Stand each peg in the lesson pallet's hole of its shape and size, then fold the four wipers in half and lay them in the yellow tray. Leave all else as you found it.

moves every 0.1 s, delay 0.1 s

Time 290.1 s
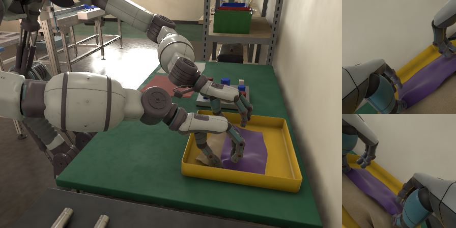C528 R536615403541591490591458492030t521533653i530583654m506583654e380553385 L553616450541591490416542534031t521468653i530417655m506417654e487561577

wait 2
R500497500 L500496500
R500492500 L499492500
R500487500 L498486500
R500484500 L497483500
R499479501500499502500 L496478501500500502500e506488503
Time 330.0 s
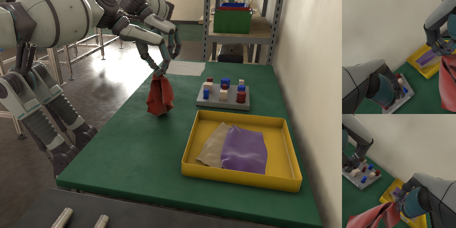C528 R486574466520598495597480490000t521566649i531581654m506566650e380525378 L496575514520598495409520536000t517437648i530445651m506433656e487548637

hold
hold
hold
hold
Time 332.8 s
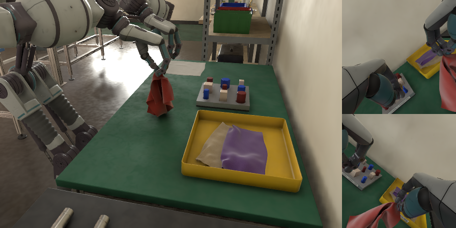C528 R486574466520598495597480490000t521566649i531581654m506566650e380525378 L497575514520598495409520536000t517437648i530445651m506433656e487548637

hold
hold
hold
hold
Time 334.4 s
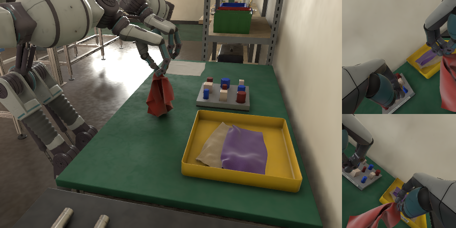C528 R486574466520598495597480490000t521566649i531581654m506566650e380525378 L496575514520598495409520536000t517437648i530445651m506433656e487548637

hold
hold
hold
hold
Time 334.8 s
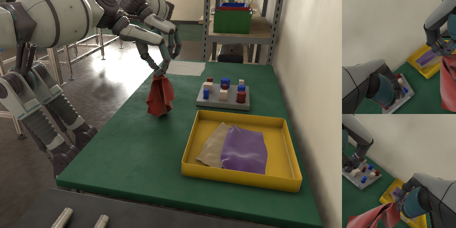C528 R486574466520598495597480490000t521566649i531581654m506566650e380525378 L496575514520598495409520536000t517437648i530445651m506433656e487548637

hold
hold
hold
hold
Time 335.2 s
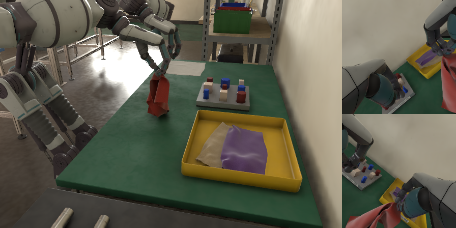C528 R486574466520598495597480490000t521566649i531581654m506566650e380525378 L496575514520598495409520536000t517437648i530445651m506433656e487548637

hold
hold
hold
hold
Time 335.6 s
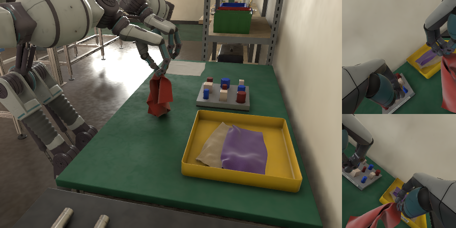C528 R486574466520598495597480490000t521566649i531581654m506566650e380525378 L496575514520598495409520536000t517437648i530445651m506433656e487548637

hold
hold
hold
hold
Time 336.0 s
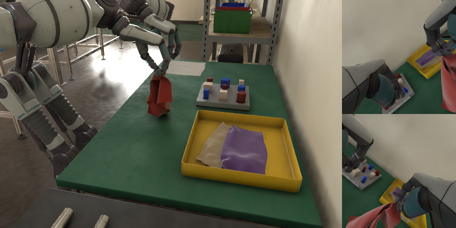C528 R486574466520598495597480490000t521566649i531581654m506566650e380525378 L497575514520598495409520536000t517437648i530445651m506433656e487548637

hold
hold
hold
hold
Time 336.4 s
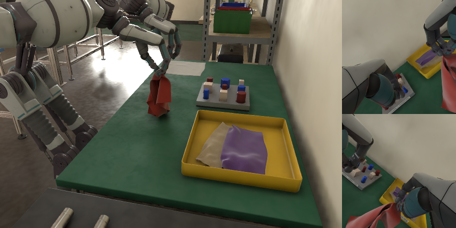C528 R486574466520598495597480490000t521566649i531581654m506566650e380525378 L497575514520598495409520536000t517437648i530445651m506433656e487548637

hold
hold
hold
hold
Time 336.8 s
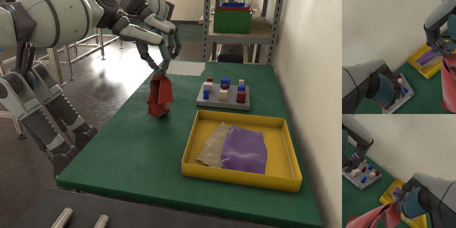C528 R486574466520598495597480490000t521566649i531581654m506566650e380525378 L497575514520598495409520536000t517437648i530445651m506433656e487548637

hold
hold
hold
hold
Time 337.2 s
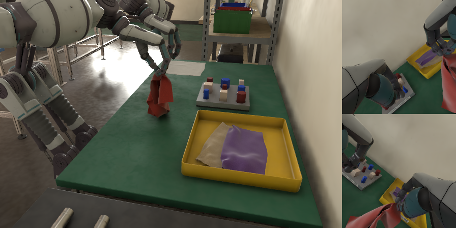C528 R486574466520598495597480490000t521566649i531581654m506566650e380525378 L497575514520598495409520536000t517437648i530445651m506433656e487548637

hold
hold
hold
hold
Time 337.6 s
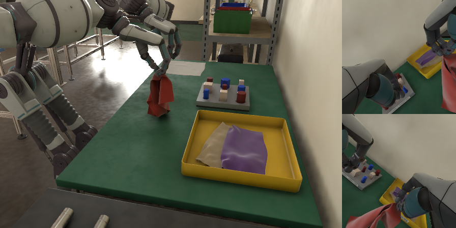C528 R486574466520598495597480490000t521566649i531581654m506566650e380525378 L497575514520598495409520536000t517437648i530445651m506433656e487548637

hold
hold
hold
hold
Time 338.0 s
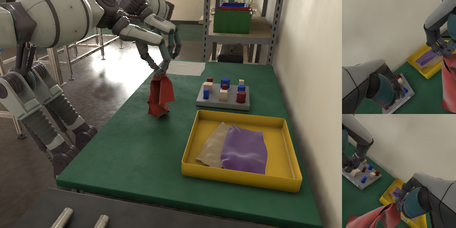C528 R486574466520598495597480490000t521566649i531581654m506566650e380525378 L496575514520598495409520536000t517437648i530445651m506433656e487548637

hold
hold
hold
hold
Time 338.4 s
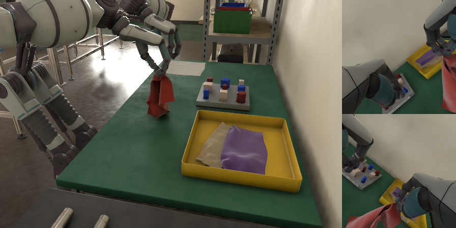C528 R486574466520598495597480490000t521566649i531581654m506566650e380525378 L496575514520598495409520536000t517437648i530445651m506433656e487548637

hold
hold
hold
hold
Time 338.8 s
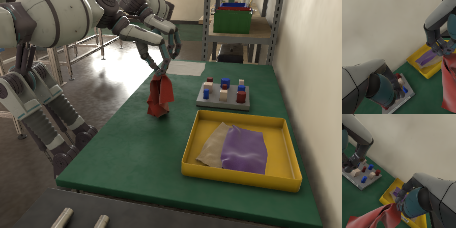C528 R486574466520598495597480490000t521566649i531581654m506566650e380525378 L496575514520598495409520536000t517437648i530445651m506433656e487548637

hold
hold
hold
hold
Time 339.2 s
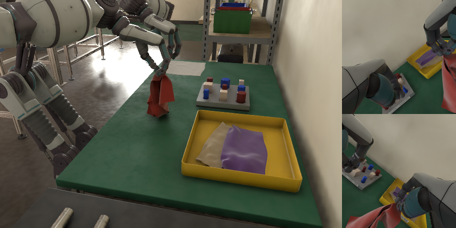C528 R486574466520598495597480490000t521566649i531581654m506566650e380525378 L496575514520598495409520536000t517437648i530445651m506433656e487548637

hold
hold
hold
hold
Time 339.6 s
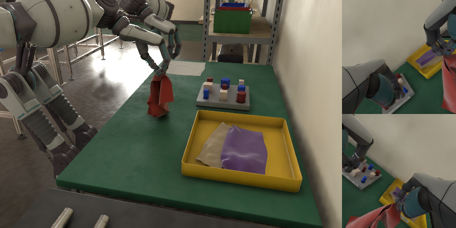C528 R486574466520598495597480490000t521566649i531581654m506566650e380525378 L496575514520598495409520536000t517437648i530445651m506433656e487548637

hold
hold
hold
hold
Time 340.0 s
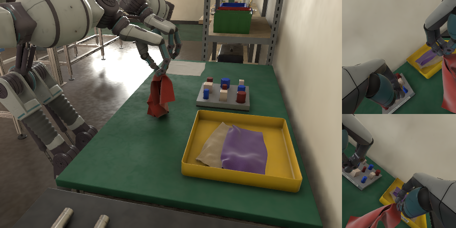C528 R486574466520598495597480490000t521566649i531581654m506566650e380525378 L497575514520598495409520536000t517437648i530445651m506433656e487548637

hold
hold
hold
hold
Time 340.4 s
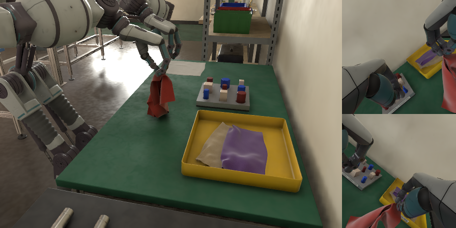C528 R486574466520598495597480490000t521566649i531581654m506566650e380525378 L496575514520598495409520536000t517437648i530445651m506433656e487548637

hold
L500500500499500500500t508481490i499511494m501513493
R500499500 L499500500497499501500t506503499i500493501m500498497
R500497500 L498501500496498501500t504531505i501472504m500483500e498501504
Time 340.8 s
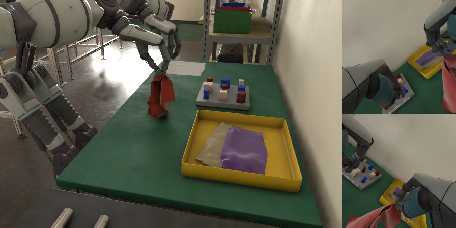C528 R486573466520598495597480490000t521566649i531581654m506566650e380525378 L496575514519598494409520536000t516437648i529444651m505432655e487548638

R500496500 L498501500495498501500t503540506i501463504m499469502
R500496500 L497501499494497502500t503539507i501466505m500476501
R500496500i499477492 L497502498492497503500t503524502i500479501m501487499
R500495500 L496502498491497503500
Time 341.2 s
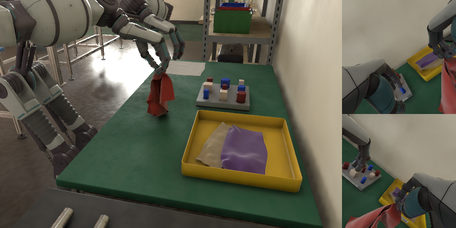C528 R486572466520598495597480490000t521566649i531581654m506566650e380524378 L495575513517598486407521530048t519475653i530409655m505405655e485551640

R500494500500501500500 L496502499491496503500
R500494501501506500500 L496502498491496503500
R500494501502511500500 L496502498491496503500
R501494500502514500500 L496503498491496503500
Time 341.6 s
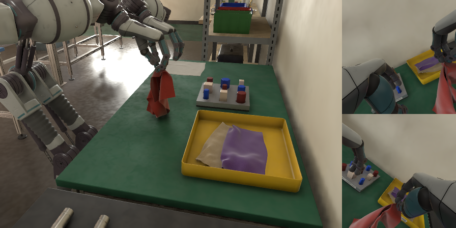C528 R486569466520598495596480482000t521566649i532581654m506566650e382524378 L493576512514596474405520522054t521479653i530405655m506404655e481556643

R501494500502515500500 L497503498490496503500e492510508
R500495500502515501500 L497504498490496503500
R500495500502515501500 L496503498491496503500
R501494500502515501500 L496503498491496503500
